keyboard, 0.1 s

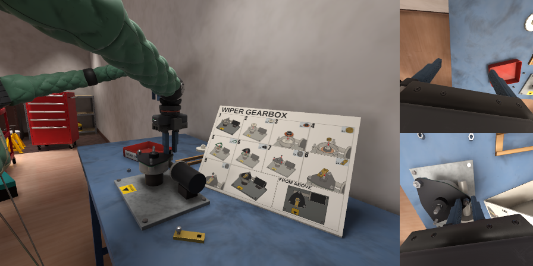R -95 205 642, 0 100 0, 75 0 66, 22. L -259 60 1185, 0 100 0, 44 0 -90, 110. Camera 1183, 1 22 98, 100 -3 0

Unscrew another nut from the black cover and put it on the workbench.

R> e1
